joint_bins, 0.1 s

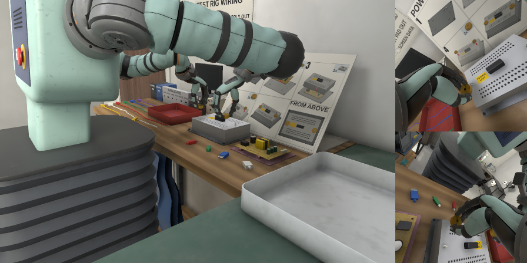R joints 73 37 -64 81 147 -111 -57, 438 -73 913, 1 -1 -100, -86 52 -1, 16, tips 13 25 104, 20 55 105, 5 53 104. L joints 57 35 -57 120 76 -135 137, 449 78 913, 0 0 -100, -98 -20 0, 16, tips 13 -24 104, 20 -54 106, 5 -51 104. Torso joints 254. Base. Camera -141 -713 1144, 56 76 -32, 80 -60 -1

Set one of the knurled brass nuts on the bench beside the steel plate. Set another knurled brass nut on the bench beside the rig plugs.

118 139 131 153 109 155 150 4 128 128 128 128 128 128 128 128 128 122 138 130 138 117 157 87 2 128 128 128 128 128 128 128 128 128 128 128 128 128
